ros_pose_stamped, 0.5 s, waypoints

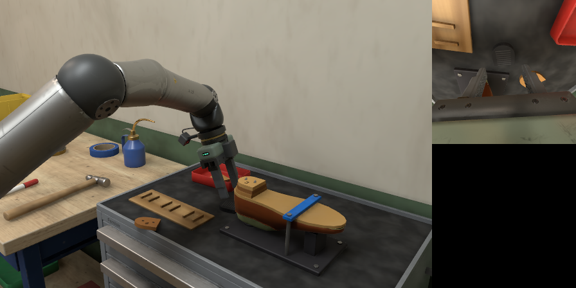R 646 -160 56, 8 -33 -94, 97 25 0, 61. Base. Camera -36 -702 455, 72 62 -31, 65 -76 0
pose: {position: {x: 0.6460, y: -0.1601, z: 0.0558}, orientation: {x: 0.602, y: 0.780, z: -0.106, w: 0.135}}
gripper: {position: 0.0610}
base: {forward: 0.0000, left: 0.0000, turn_left: 0.000}

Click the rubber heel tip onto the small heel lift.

pose: {position: {x: 0.6460, y: -0.1601, z: 0.0171}, orientation: {x: 0.601, y: 0.780, z: -0.107, w: 0.138}}
